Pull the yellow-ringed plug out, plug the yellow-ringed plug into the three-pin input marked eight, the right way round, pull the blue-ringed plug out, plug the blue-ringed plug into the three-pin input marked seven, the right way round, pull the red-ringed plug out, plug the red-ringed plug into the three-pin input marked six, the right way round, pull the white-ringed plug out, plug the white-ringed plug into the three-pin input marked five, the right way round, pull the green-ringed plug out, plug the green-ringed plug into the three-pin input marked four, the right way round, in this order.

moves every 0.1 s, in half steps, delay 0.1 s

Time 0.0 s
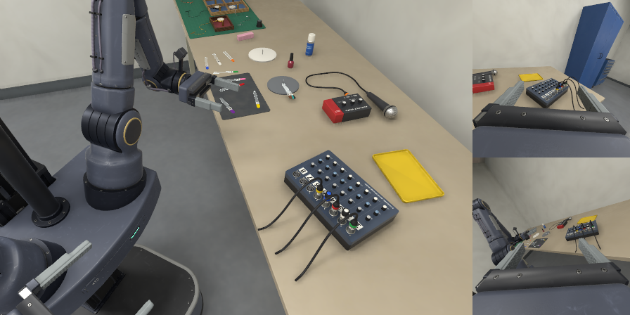C546 R458603296556507583574541447110e372545266 L493623427592507463463490407110e437544428

hold
R497494500 L497494500
R497480500e500482500 L497480500e499482498
R500466500e502466496 L500466500e501466504
R500464500e503462495 L500464500e504464507
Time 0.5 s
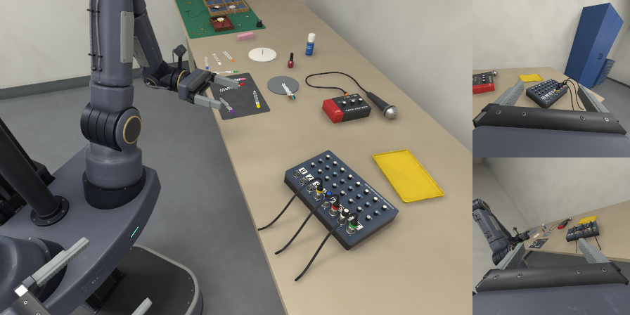C546 R458600296556507583574541447110e372543266 L493620427592507463463490408110e436542427

R498474501e502472499 L498474501e501474504
Le501490502
hold
L499498498
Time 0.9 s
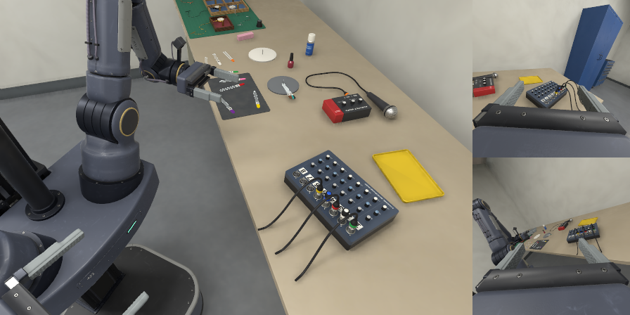C546 R458596296556507583574541447110e372538266 L493616427592507462463490408110e437536428

R499498498
hold
hold
B500505497
B499514491
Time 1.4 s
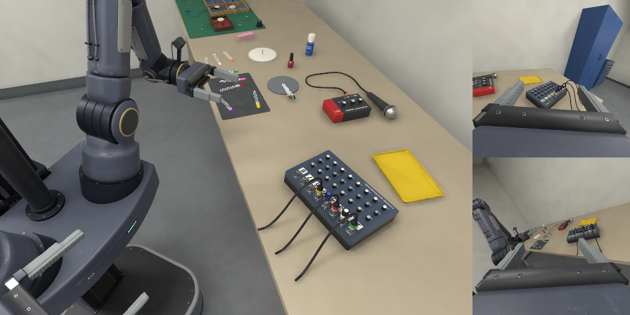C546 R458596296556507583574541447110e372538267 L493615427592507463463490408110e437536428

B498523485
B497531479
B497539474
B497546470
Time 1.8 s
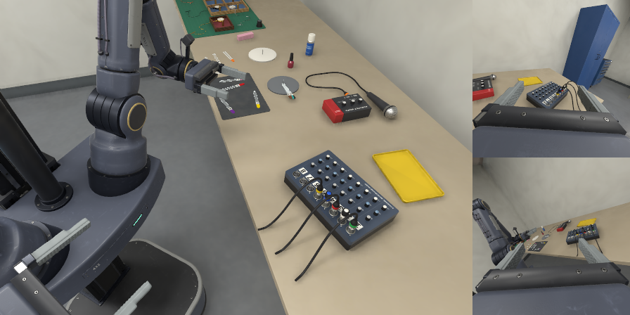C546 R458596301559507580572541444110e371538275 L500615431591507459459490409110e443536434

B496552466
B496557462
B496563458
B496566457
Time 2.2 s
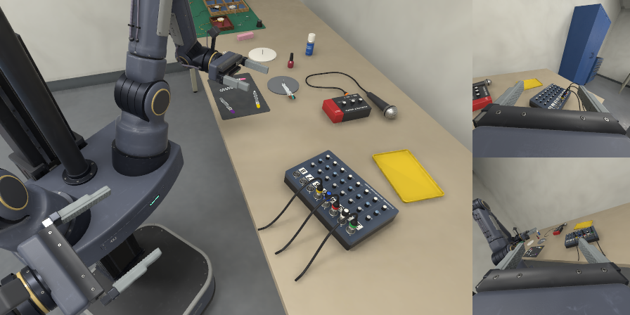C546 R461596317568507573565541435110e373538305 L518615441585507448449490415110e465536453

B496568455
B497567455
B496567456
B496567456
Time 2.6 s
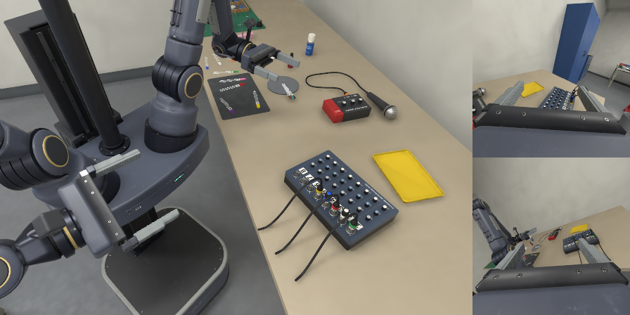C546 R468596335578507562555541427110e378538335 L541615449577507437437490423110e490536469

B496562459
B496560460
B497555463
B497548468
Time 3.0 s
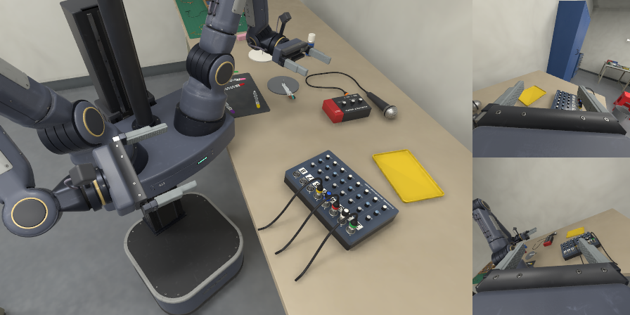C546 R476596350585507552545541421110e386538360 L562616454569507428428490431110e514536479

B497542473
B497534478
B498525483
B499516489
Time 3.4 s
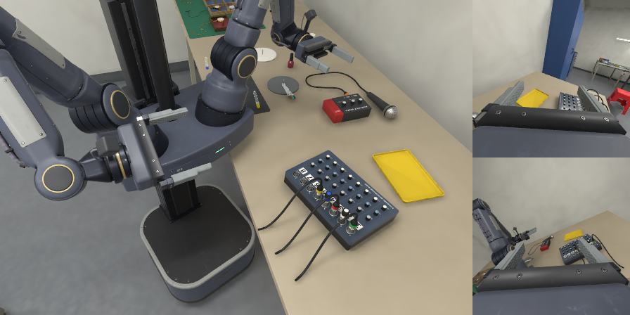C546 R482596359589507545539541417110e392538375 L576616456563507422423490437110e528536484

hold
hold
hold
hold
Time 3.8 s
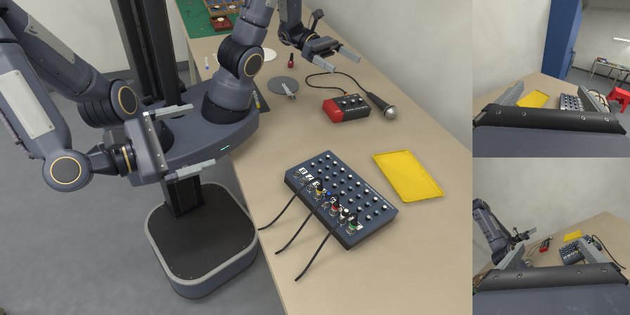C546 R482596360589507544538541417110e393538376 L578615455562507422422490438110e529536485

hold
hold
hold
L498502494502504499478
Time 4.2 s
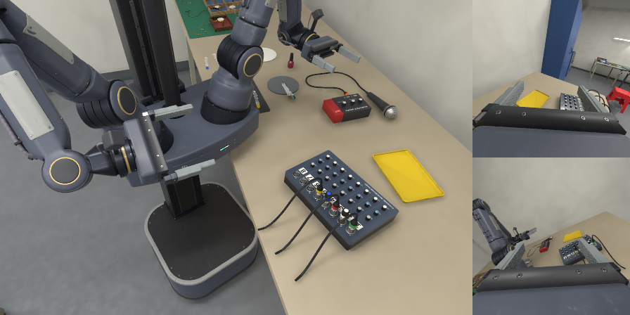C546 R482596360589507544538541417110e393538376 L578615456562507422422490438110e529536485

L498506486504510499460
L496510474509518498460
L494514466512522495460
L493518458513528494460
